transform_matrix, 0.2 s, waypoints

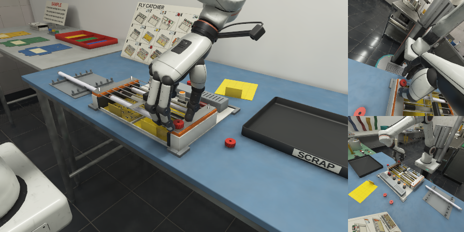R 454 -169 87, -1 0 -100, -96 27 1, 40, tips 21 35 177, 34 97 178, 9 97 178, -14 57 94, -30 56 84. Base. Camera 69 -472 380, 67 55 -50, 64 -77 1
matrix: -0.266 -0.964 -0.014 0.454 -0.964 0.266 -0.002 -0.169 0.005 0.013 -1.000 0.087; gripper: 0.040; thumb: 0.021 0.035 0.177; index: 0.034 0.097 0.178; middle: 0.009 0.097 0.178; ring: -0.014 0.057 0.094; little: -0.030 0.056 0.084
base: 0.000 0.000 0.000

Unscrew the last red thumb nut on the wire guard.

matrix: -0.297 -0.955 -0.006 0.454 -0.955 0.297 0.005 -0.169 -0.003 0.008 -1.000 0.083; little: -0.031 0.055 0.085
